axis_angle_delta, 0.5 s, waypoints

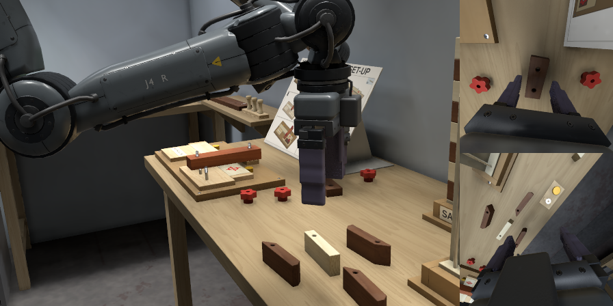R 452 -49 999, 0 0 -100, 0 -100 0, 94. L 332 457 846, 0 0 -100, 83 56 0, 58. Base. Camera 610 -675 1222, -41 87 -27, 91 41 -6

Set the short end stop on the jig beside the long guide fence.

right position: 0.0 -0.1 0.0
left position: -0.1 -0.1 -3.1; rotation: -0.77 0.63 -0.07 0.2; gripper: 1.8
base: 0.0 0.0 0.0
